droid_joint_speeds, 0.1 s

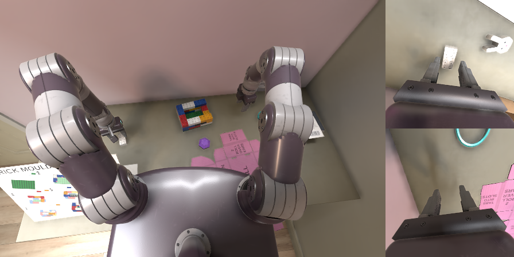R joints 8 62 9 76 0 33 -115, 535 -255 69, 0 0 -100, -96 -29 0, 46. L joints 28 37 41 90 0 12 -9, 368 355 57, 0 0 -100, -34 94 0, 46. Torso joints 789. Base. Head 0 63. Camera 7 0 844, 45 0 -89, 0 -100 0

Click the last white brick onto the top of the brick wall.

[0.00, 0.00, 0.00, 0.00, 0.00, 0.00, 0.00, 0.51, -0.02, 0.12, 0.00, -0.09, 0.00, -0.03, 0.02, 0.51, 0.000, 0.000, 0.000, 0.00, 0.00, 0.00]
